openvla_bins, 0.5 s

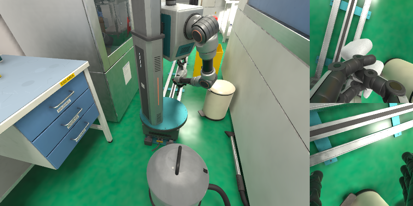R 263 -148 1536, 8 44 89, 41 -83 37, 126, tips 0 -75 145, 23 74 147, 0 74 147, -23 74 147. L 271 -386 1495, 14 61 78, 99 -10 -10, 0, tips 0 -2 139, 23 13 140, 0 -13 151, -23 11 140. Base. Camera 1165, -4 -77 -64

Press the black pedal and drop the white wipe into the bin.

129 156 151 128 128 128 255 128 128 128 128 128 128 128 128 128 128 128 128 129 155 151 128 128 128 0 128 128 128 128 128 128 128 128 128 128 128 128 128 128 128
